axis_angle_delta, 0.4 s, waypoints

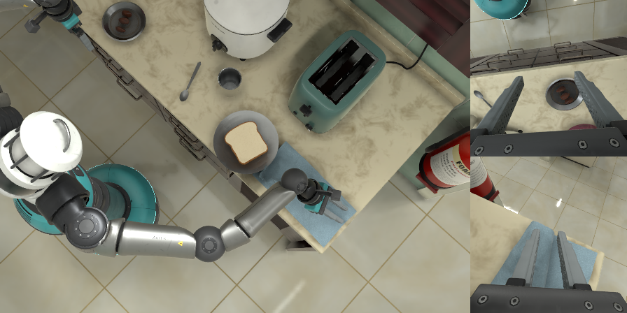R 537 -595 855, 27 -69 -68, -92 -39 3, 27. L 334 266 988, 0 0 -100, 0 100 0, 80. Camera 239 -454 2188, 14 14 -98, 72 -69 1

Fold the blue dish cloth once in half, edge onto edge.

right position: 0.2 -0.6 0.0; rotation: -0.54 -0.77 0.35 0.5
left position: 0.0 0.0 0.0
